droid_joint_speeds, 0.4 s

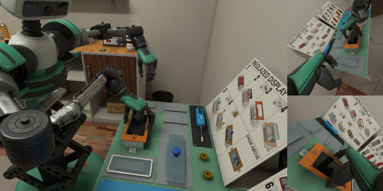R joints 90 41 -85 124 40 -91 80, 489 -70 43, 4 -9 -100, 100 0 4, 85, tips 15 -3 125, 23 98 126, 7 97 125, -10 43 56, -22 41 51. L joints 90 74 -70 123 90 -61 3, 481 184 122, 1 -1 -100, -70 71 -1, 42, tips 15 -18 124, 24 -75 125, 6 -76 125, -10 -40 66, -21 -39 60. Torso joints 170. Base. Camera 595 -656 513, -12 85 -51, 99 15 1

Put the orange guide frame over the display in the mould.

[-0.01, -0.02, -0.01, -0.01, -0.01, -0.01, 0.01, 0.26, 0.000, 0.000, 0.000, 0.000, 0.000, 0.000, 0.000, 0.000, 0.000, 0.000, 0.000, 0.000, 0.000, 0.000, 0.000, 0.00, 0.00, 0.00, 0.00, 0.00, 0.00, 0.00, 0.56, 0.000, 0.000, 0.000, 0.000, 0.000, 0.000, 0.000, 0.000, 0.000, 0.000, 0.000, 0.000, 0.000, 0.000, 0.000, 0.000, 0.000, 0.000, 0.000]
